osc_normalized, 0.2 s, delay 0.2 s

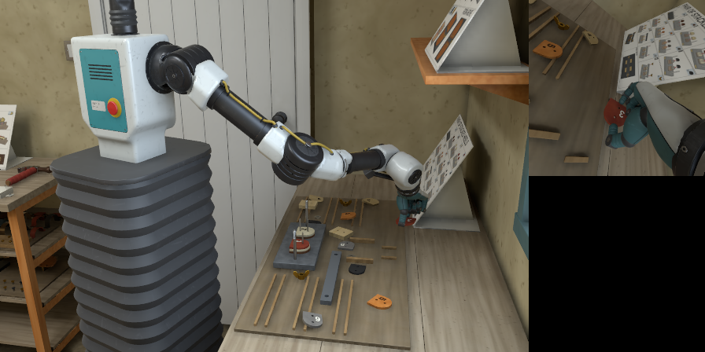R 430 -587 856, 0 0 -100, 100 10 0, 29, tips 16 17 107, 16 76 108, 6 46 63, -10 42 56, -22 42 51. Base. Camera -931 -1030 1486, 78 53 -32, 55 -83 -4

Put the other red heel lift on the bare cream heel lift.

[-0.027, 0.038, 0.074, 0.003, 0.001, 0.077, 0.71, 0.000, 0.000, 0.000, 0.000, 0.000, 0.000, 0.000, 0.000, 0.000, 0.000, 0.000, 0.000, 0.000, 0.000, 0.000, 0.000, 0.000, 0.000]
